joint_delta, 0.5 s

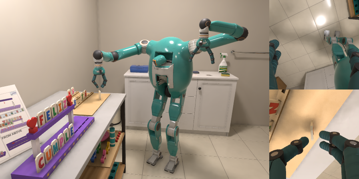R joints 69 46 -39 64 67 -101 -127, 576 -304 117, -1 0 -100, -87 49 1, 20, tips 0 -19 145, 12 18 146, -12 18 146. L joints 112 111 -78 131 -61 98 -45, 272 354 325, 0 0 -100, 0 -100 0, 126, tips 0 75 145, 12 -74 147, -12 -74 147. Torso joints 482. Base. Camera 1597 694 488, -80 -53 -27, -55 83 0

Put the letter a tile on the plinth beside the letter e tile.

R491484491469487529483499t500500499i500500500m500500500 B500500500
